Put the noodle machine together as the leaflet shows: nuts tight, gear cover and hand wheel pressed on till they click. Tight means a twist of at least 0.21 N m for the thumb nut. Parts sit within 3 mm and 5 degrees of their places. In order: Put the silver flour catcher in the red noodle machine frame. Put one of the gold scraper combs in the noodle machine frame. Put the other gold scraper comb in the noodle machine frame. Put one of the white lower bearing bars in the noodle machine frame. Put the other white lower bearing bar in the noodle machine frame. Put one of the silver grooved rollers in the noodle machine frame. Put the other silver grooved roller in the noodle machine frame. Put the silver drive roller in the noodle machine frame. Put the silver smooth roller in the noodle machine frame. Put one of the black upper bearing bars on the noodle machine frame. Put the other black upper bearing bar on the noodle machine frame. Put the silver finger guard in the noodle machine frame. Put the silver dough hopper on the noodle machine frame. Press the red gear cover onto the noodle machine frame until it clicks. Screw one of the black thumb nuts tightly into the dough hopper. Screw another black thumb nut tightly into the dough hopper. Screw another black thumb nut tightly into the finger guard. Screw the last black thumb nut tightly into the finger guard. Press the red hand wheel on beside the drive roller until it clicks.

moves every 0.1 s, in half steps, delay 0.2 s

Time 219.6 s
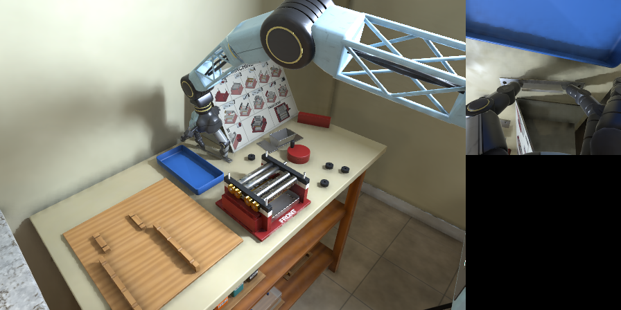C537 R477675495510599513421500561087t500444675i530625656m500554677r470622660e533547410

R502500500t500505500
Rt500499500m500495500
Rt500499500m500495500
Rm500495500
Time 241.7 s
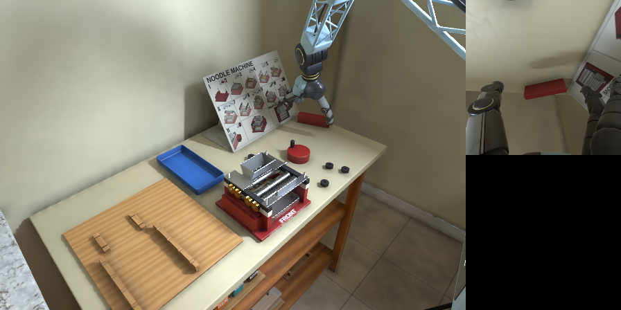C537 R575658535515593533417494555152t500409676i530625657m500589678r470624657e571511430

R523514544512478485500
R513506525507488491500
R503500510
hold
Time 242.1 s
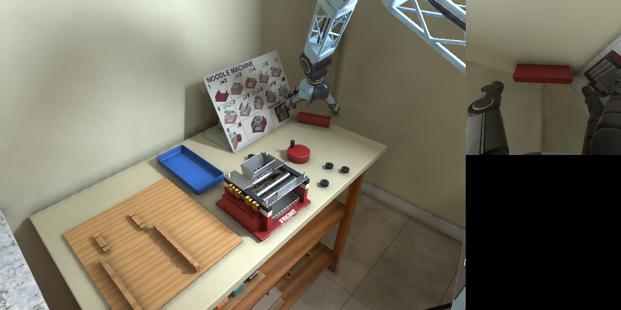C537 R581661547518589542408501539152t500409676i530625657m500589678r470624657e571518434

R498500498502500500500
hold
hold
hold
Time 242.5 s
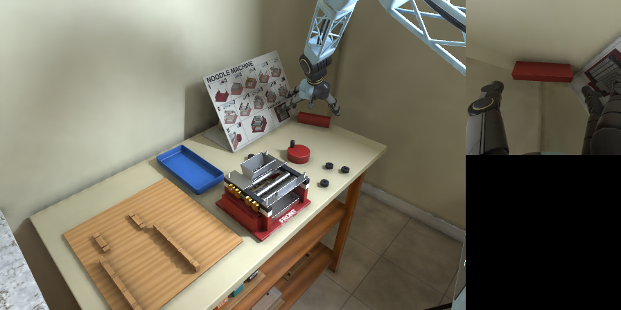C537 R581661547519588543408501539152t500409676i530625657m500589678r470624657e570519434

hold
R502506500
R502514502
R502528502
R502538502502500500500
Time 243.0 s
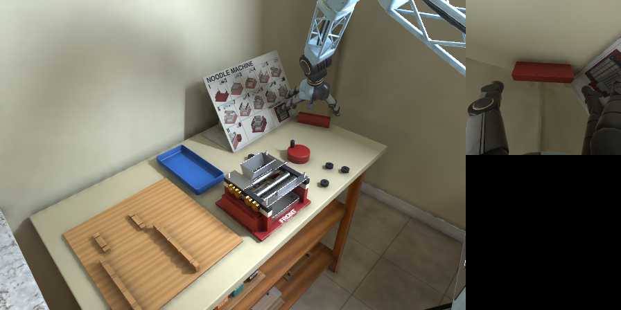C537 R582663547519588543408501539152t500409676i530625657m500589678r470624657e570520435

R502536500
R500530498
R500516500
R500510500
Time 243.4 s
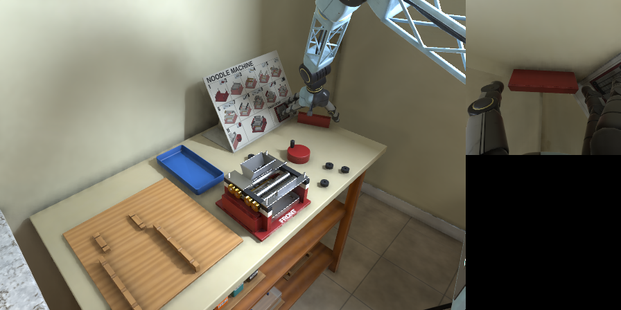C537 R582670547519588544408500539152t500409676i530625657m500589678r470624657e568525436

hold
hold
hold
Rt500503500m500497500
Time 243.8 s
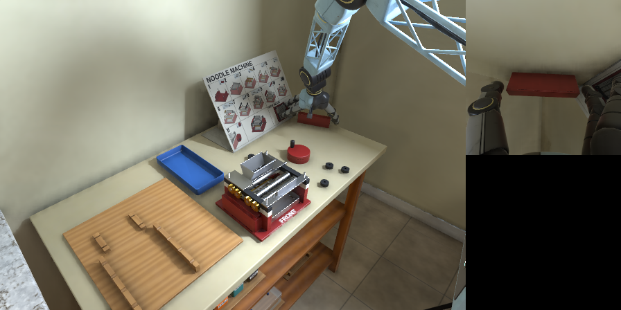C537 R582671547518588544408500539152t500410676i530625657m500588678r470625656e568526437

R500502500t500505500m500495500
hold
R500500500t500504500m500496500
Rt500503500m500496500
Rt500503500m500496500
Rt500503499m500496499
Rt500503499m500496499
Rt500503500m500496500
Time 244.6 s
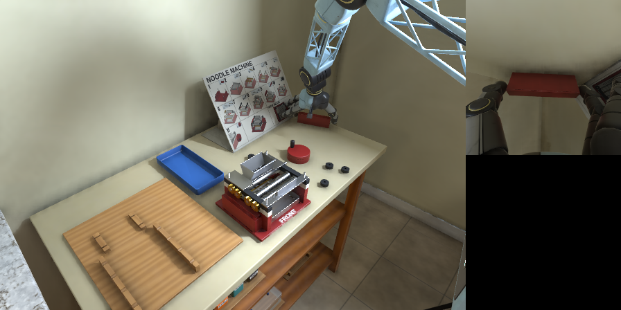C537 R582671547518588544408500539136t500418676i530625657m500578678r470625657e568526437

Rt500503500m500495500
Rt500502501m500494501r500500501
Rt500510503i500494505m500481503r500497503
R500496500t500519504i500493506m500469503r500493506
R502490500500500500500t500522504i500493506m500466502r500493506
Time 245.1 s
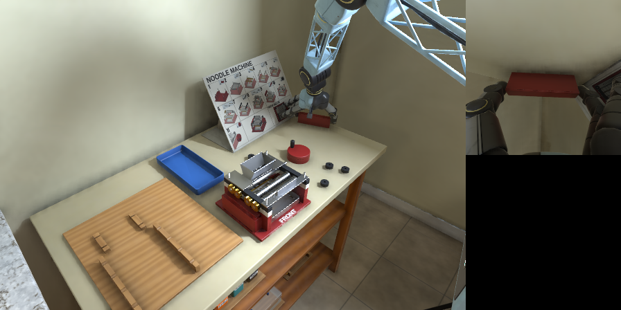C537 R582671547519588544408500539132t500419676i530624658m500574678r470624657e568526437

R502478500t500523503i500492506m500466501r500492506
R500466498i500492506r500492506e499476486
R491454487i500492506r500492506
R483450472500504500500i500492505m500465501r500492505
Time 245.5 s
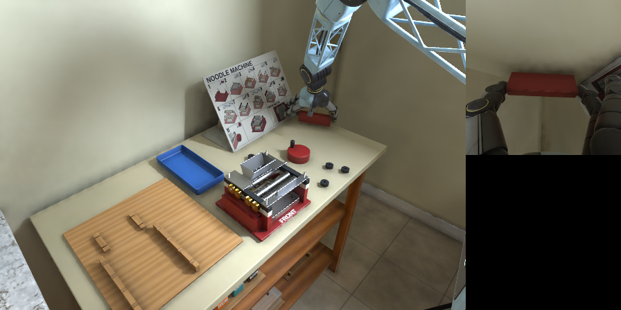C537 R582667547518588544408500538129t500421677i530614666m500574678r470615665e569523435

R470454449500506500500i500492505r500492505
R458460430500506500500i500492505r500492505
R448466413500508500500i500492504r500492505
R445472403498508500500r500492504
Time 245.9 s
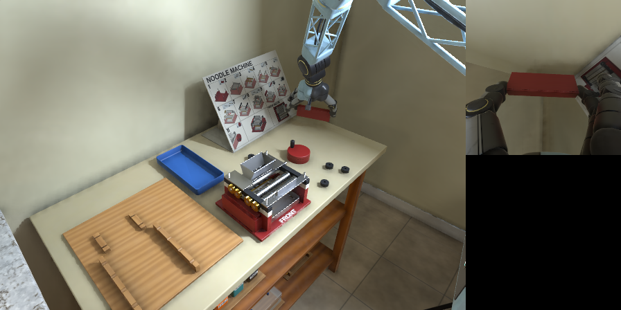C537 R576657537519588544409499541129t500421677i530604672m500574678r470605671e563514425

R443474402498508498500
R443474402498510498500i500496502
R441472402500510498500i500496502r500497501
R443472402500510498500
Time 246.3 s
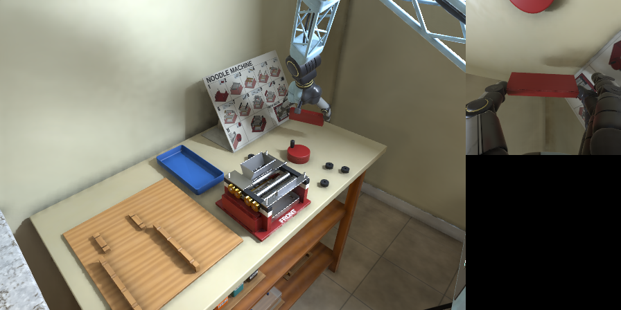C537 R564652517521588542412499547129t500421676i530598675m500574678r470597675e552506407

R443472402498510498500
R443474402498510498500e459484400
R443474402500510500500e463486397
R441472400500508500500e469486399
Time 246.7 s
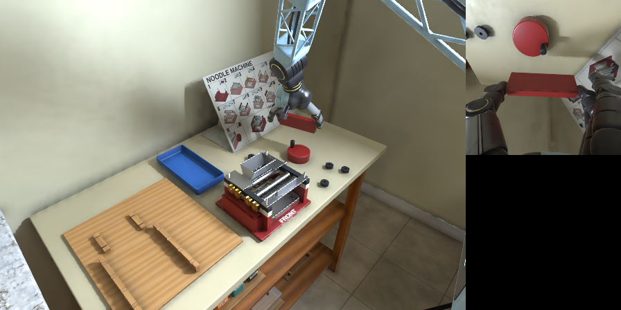C537 R552645496524588541415499552129t500421676i530595676m500573678r470595676e542501387

R443472402498508498500
R443472402498510498500
R441474402500510498500
R443472402500510498500
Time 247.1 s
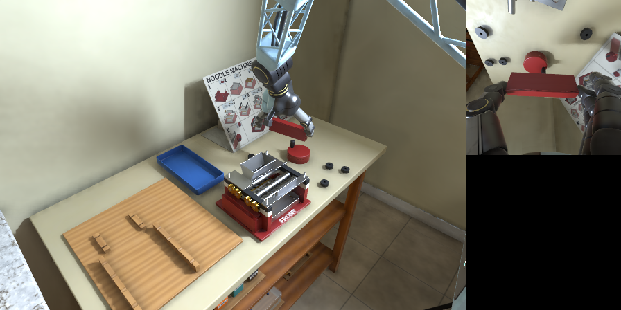C537 R540639475527588539418499558129t500421676i530595676m500573678r470595676e537497366

R443472402498510498500
R443472403498508500500
R443472403500508500500e499496412
R441472402500510498500e499502412
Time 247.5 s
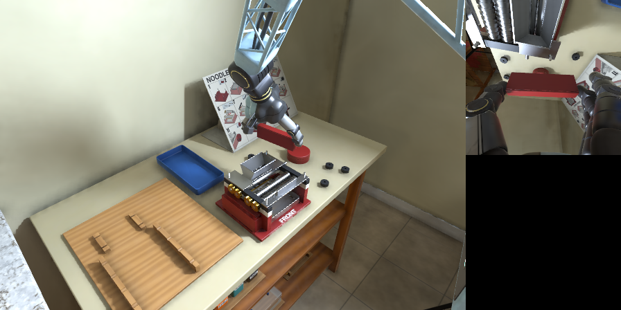C537 R528633454529588537422499563129t500421676i530595676m500573678r470595676e537495346

R441474402500510498500e503502419
R443474403500508498500e508498427
R446472405498508500500e511498432
R446476407498508500500e510502439
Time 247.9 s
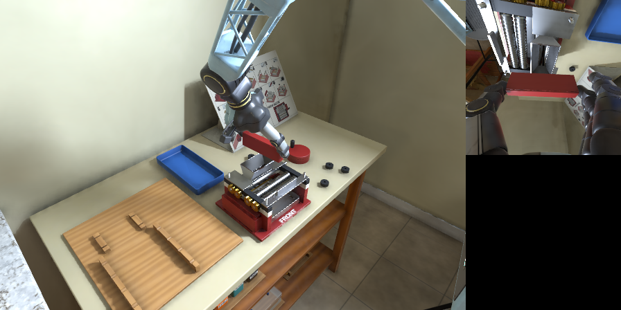C537 R516628433532588536427499568129t500421676i530595676m500573678r470595676e538494328

R451490417500508498500e505510449
R458506430500506498500e496516462
R471534453498504500500e486526477
R483556472498504500500e475536491
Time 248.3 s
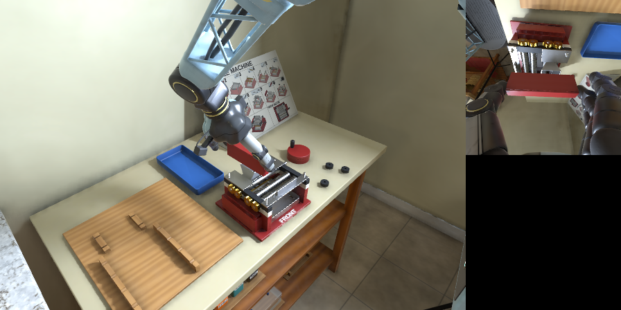C537 R505625415534588534430499572129t500421676i530595676m500573678r470595676e539496317

R495570488
R498570496
R500556500
R500536500
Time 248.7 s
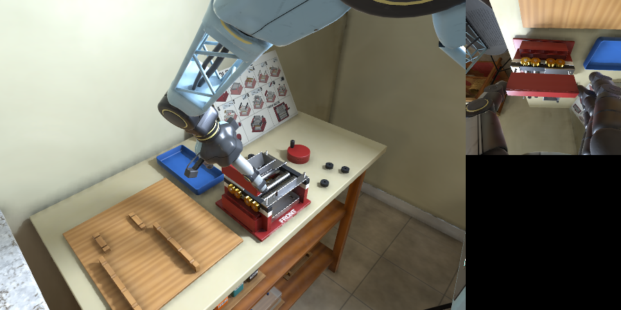C537 R503639411535588533432500573129t500421676i530595676m500573678r470595676e533504316

R502518500
hold
R500500502
hold
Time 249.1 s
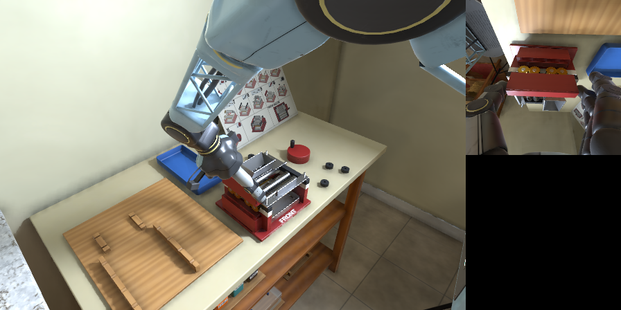C537 R503644411534588533432500573129t500421676i530595676m500573678r470595676e531507316

R500500500
hold
hold
hold
hold
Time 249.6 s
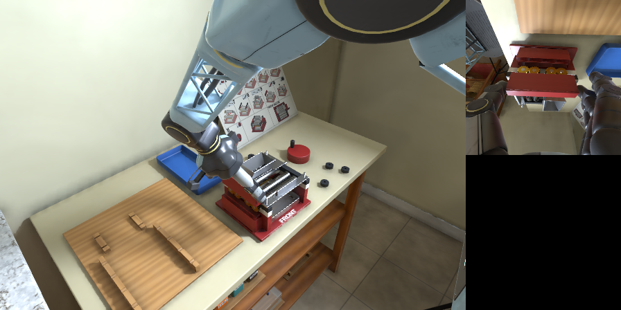C537 R503644411534588533432499573129t500421676i530595676m500573678r470595676e531507317

R500508500
R500520500
R500534500502500498500
R500542500
R500538500
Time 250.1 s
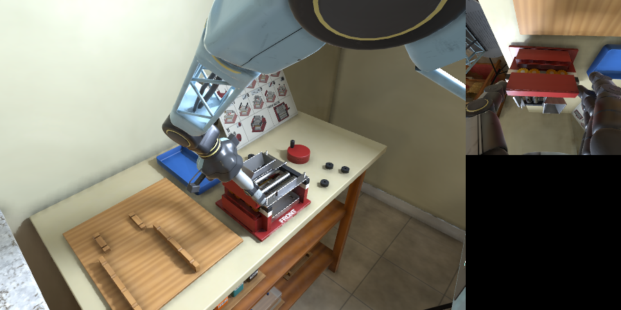C537 R503648411535588533432500573129t500421676i530595676m500573678r470595676e529510317

R500526502
R502518502
R502516500
R500514498
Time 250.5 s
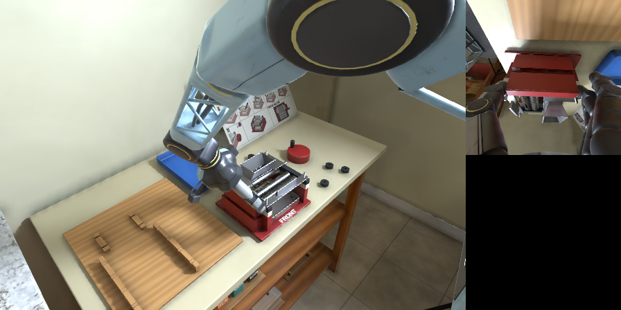C537 R503654411535587533432500573129t500421676i530595676m500573678r470595676e526514318

R500514500
R500510500
R500510500
hold
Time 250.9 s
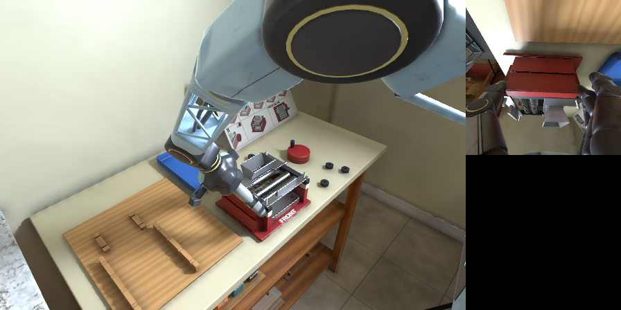C537 R503656411535587534432499573129t500421676i530595676m500573678r470596676e526516318

hold
R500510500
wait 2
Rt500511502m500483502
R500510498t500501500m500500501
Rt500499500m500501500
hold
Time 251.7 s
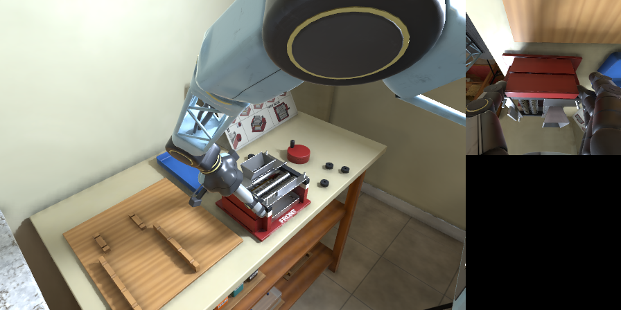C537 R503657411534587534432498573131t500419676i530595676m500574678r470596676e526516317

R502502500500500498500t500499501m500499500
Rm500500501r500499500
Rt500495501i500502499m500505501r500501500
Rt500492500i500516492m500512500r500507496
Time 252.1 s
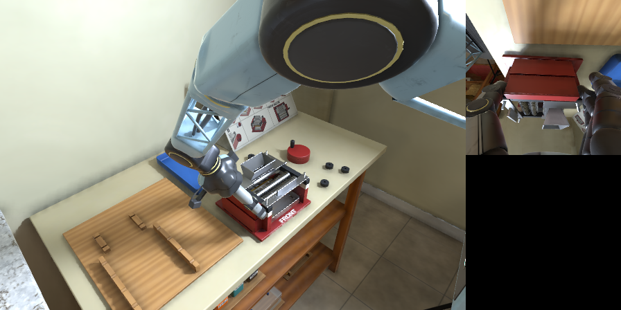C537 R503658411535587534431499573135t500418676i530595676m500576678r470597675e525517317

Ri500520488r500517491
Rt500497499i500520486m500505499r500518489
Rt500501500i500511491r500516489
R500498502i500510492r500513490
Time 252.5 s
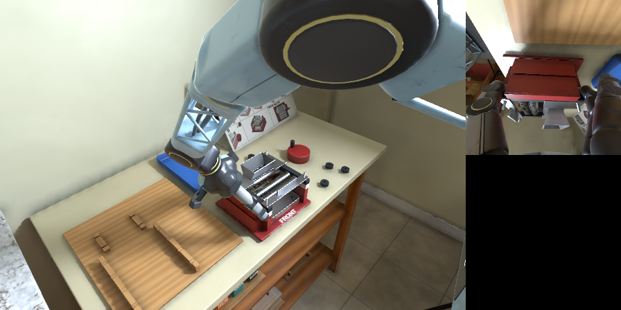C537 R503658411535587534431500573152t500410676i530612668m500587678r470611668e525517318

R500488502500500502500
R500476502i500506495
R500464502i500505496
R500462500i500505496e513480489
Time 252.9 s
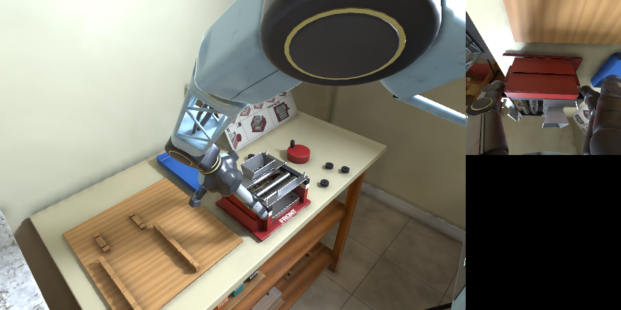C537 R503655411535587534431499573151t500412676i530618663m500586678r470624658e526515318

R500472500r500500499
R500484500i500505496
Rr500501499
hold
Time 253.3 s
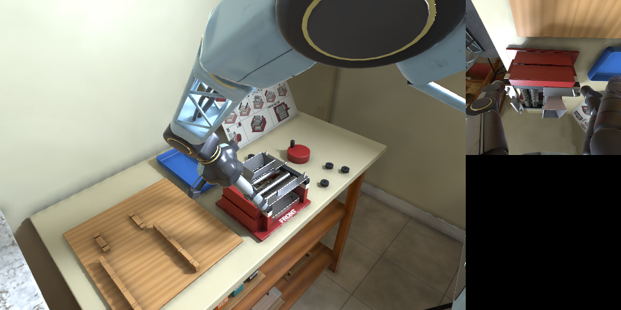C537 R503649411534588534431499573151t500412676i530622659m500586678r470623658e528511316

hold
R502496500t500501499m500498500
R502490502t500504499m500494500
R500476504500500502500t500508500m500491500
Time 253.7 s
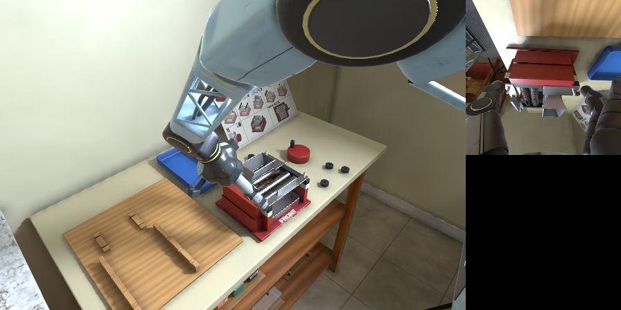C537 R503649411535587534431499573150t500412676i530624657m500586678r470625657e528511316

R501462510498504504500t500510500m500490500
R505456524493510513500t500510500m500490500
R509456543486518522500t500508500m500490500
R513468569479528532500t500506500m500489500e526442596
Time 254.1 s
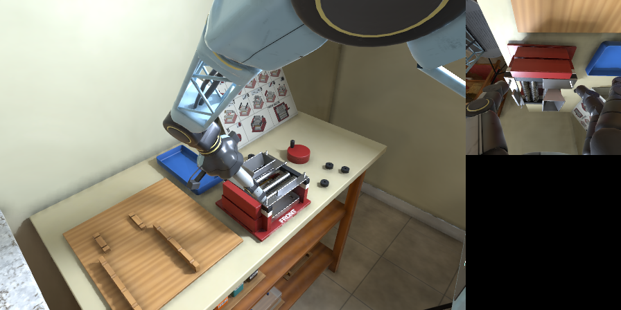C537 R503642413532590531434497575128t500422676i530625657m500574678r470625657e532505319

R518480589472538541500t500506500m500489500e518460609
R517488605472544541500t500507500m500489500e504486614
R519492617476548537500t500508500m500489500e492510613
R519496625485552526500t500508499m500488500e485528608
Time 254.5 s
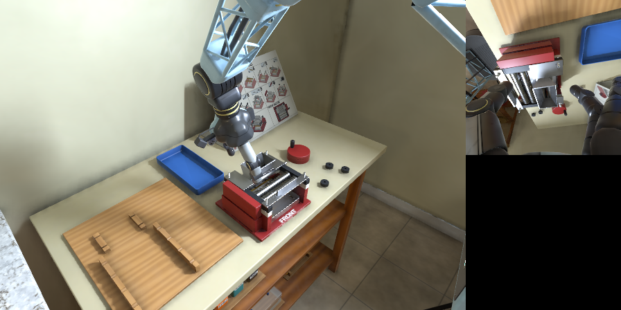C537 R506637430512599510456497590108t500430676i530625657m500561678r470625657e535496340

R518498627492556515500t500509500m500488500e485536602
R518496629497558508500t500509500m500488500e484546594
R518498629498560504500t500509500m500488500e483552586
R519500625500558502500t500509500m500488500e485558584
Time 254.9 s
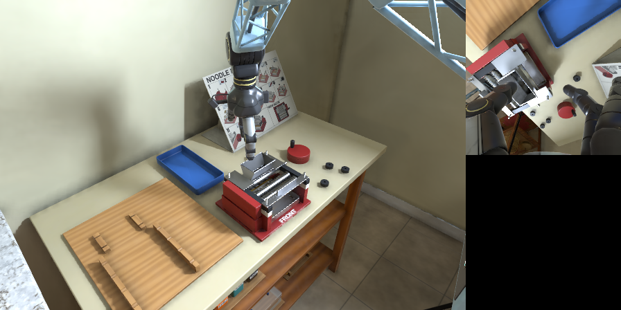C537 R510636456501600500495500600085t500439676i530625657m500547678r470625657e532504361

R517508617502552500500t500509500m500488500e491556581
R514524595502542502500t500509500m500495500e500544576
R509542569502532502500t500510500m500495500
R506562542502518502500t500511500m500497500
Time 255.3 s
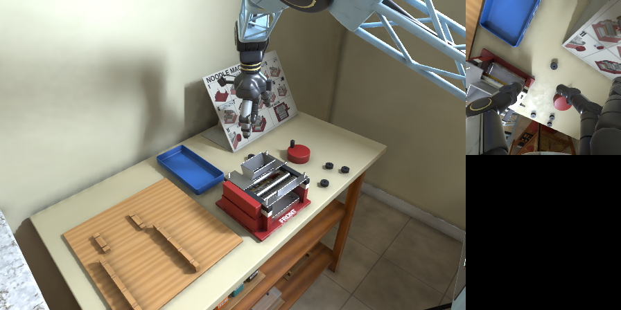C537 R513638480501600499533501594062t500449676i530625657m500534678r470625657e530516379

R502580518502508500500t500512500
R500588504t500512500
R502590500t500503499i500499500m500494499r500499501e486550518
R500582498t500509497i500496503m500483495r500495505e487548513
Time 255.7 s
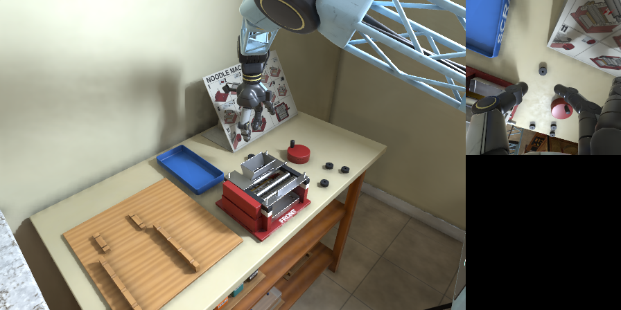C537 R514654486501600499542500591047t500461676i530625657m500531678r470625657e528526388

R498570498t500503500i500501499m500501500r500499500e491540511
R500548498t500503500i500501499m500501500e495526509
R502526500t500501501i500502498m500509502r500503497e496514504
R502512500m500505501e498508502
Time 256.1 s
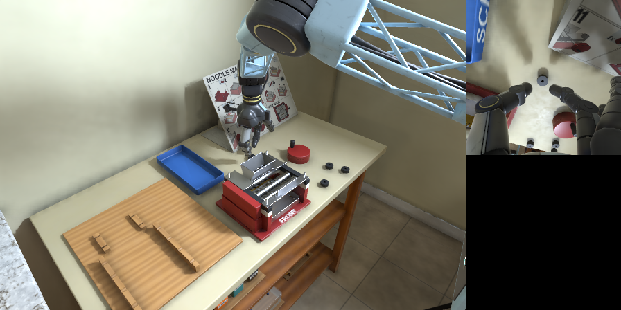C537 R514669486501600500542500591036t500466675i530624657m500526677r470622659e526535390

hold
R500500500
hold
hold
hold
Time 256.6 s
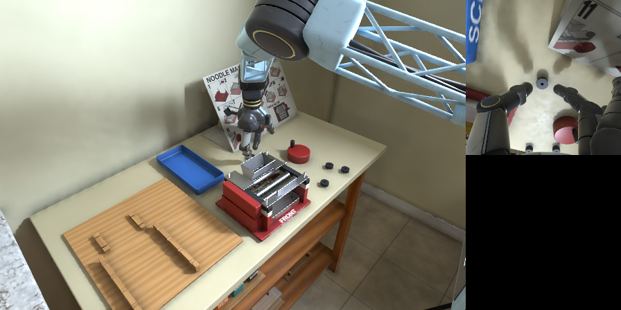C537 R514670486501600500542500591040t500467676i530624657m500530678r470625657e526536391

hold
R500502498
R500508498
R500512500
R500512500
R500510500
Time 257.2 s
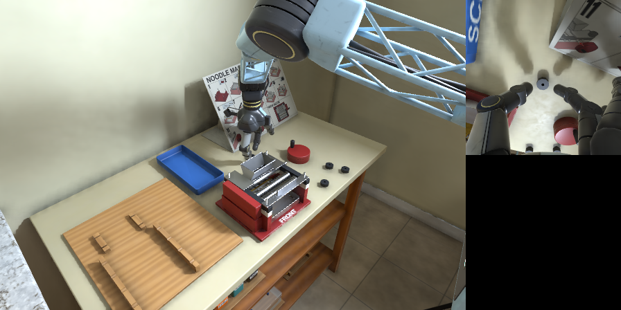C537 R514671486501600500542500591040t500467676i530624657m500530678r470625657e526537391

R500510498
R500512500
R500512500
R500512500
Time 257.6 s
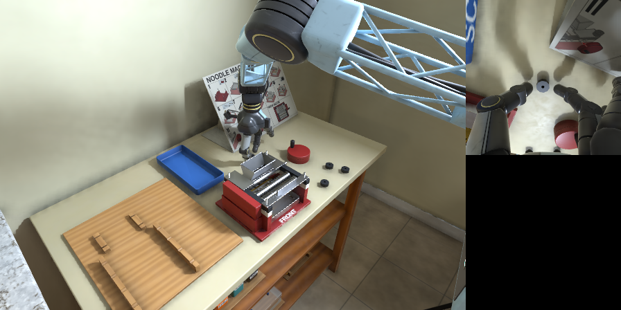C537 R514674486501600500542500591040t500467676i530624657m500530678r470625657e525538391

R500512500
R500510500
R500500500
hold
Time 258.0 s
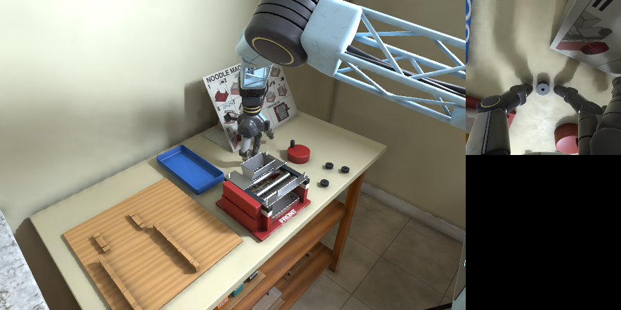C537 R514676486501600500542500591040t500467676i530624657m500530678r470625657e525540392

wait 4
Rt500501500m500499500
R500502500t500504500m500496500
hold
R502500500t500504500m500496500
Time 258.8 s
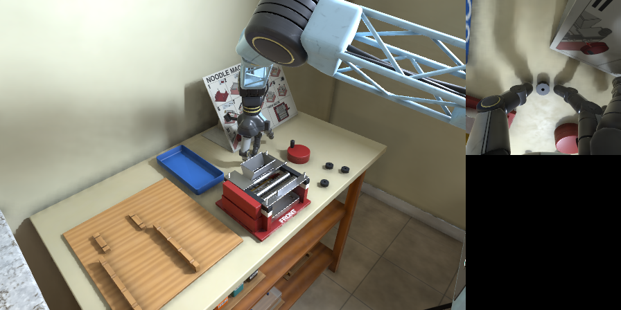C537 R514676486501600500542500591038t500468676i530624657m500529678r470625657e525539392

Rt500504500m500496500
Rt500504500m500496500
Rt500504500m500496500
Rt500504500m500496500
